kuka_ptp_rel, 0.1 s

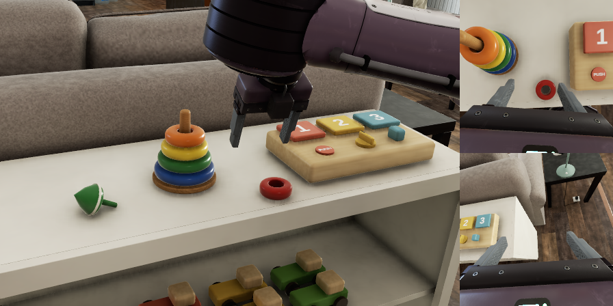R joints 61 109 -31 141 -65 7 -42, 422 -322 243, 67 10 -73, 2 -99 -13, 110. L joints 123 72 -118 117 -73 -2 -53, 487 315 105, 34 -3 -94, -12 -99 -2, 80. Torso joints 523. Camera -239 738 462, 81 -41 -42, -43 -90 5

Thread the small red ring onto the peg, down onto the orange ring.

L: PTP_REL {A1 -1.57, A2 -0.03, A3 -0.47, A4 0.81, A5 1.56, A6 -0.51, A7 -1.81}
